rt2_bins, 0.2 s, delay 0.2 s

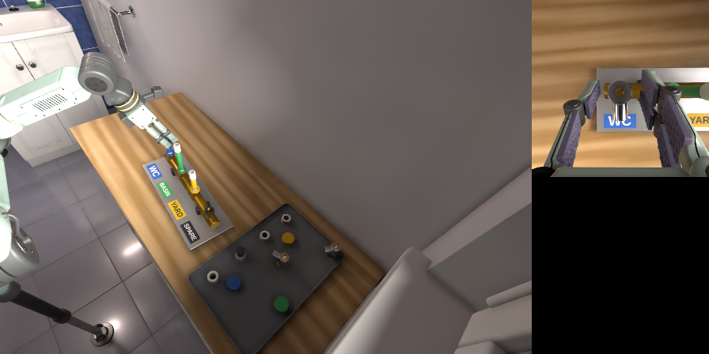R 640 221 146, 44 -3 -90, -5 -100 0, 48. Base. Camera 460 -421 688, 46 47 -75, 78 -62 10

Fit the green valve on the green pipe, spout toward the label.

0 118 128 141 128 128 128 153 128 128 128
